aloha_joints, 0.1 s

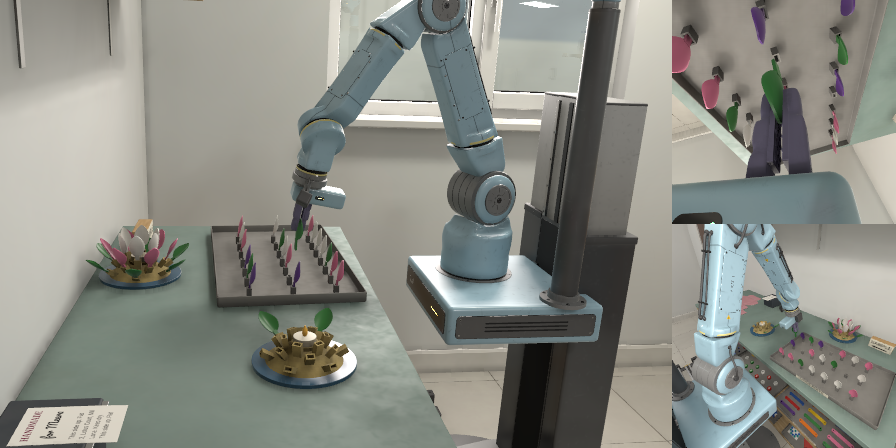R joints -17 17 -7 129 -21 28 102, 459 48 149, 20 -10 -97, 98 6 20, 3. Torso joints 473. Base. Camera 580 1326 508, -15 -95 -27, -99 14 4
[-0.288, 0.292, -0.122, 2.253, -0.363, 0.495, 1.777, 0.04, 0.473, 0.000, 0.000, 0.000]

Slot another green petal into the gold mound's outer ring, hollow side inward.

[-0.471, 0.274, -0.109, 2.226, -0.631, 0.611, 1.881, 0.00, 0.472, 0.000, 0.000, 0.000]
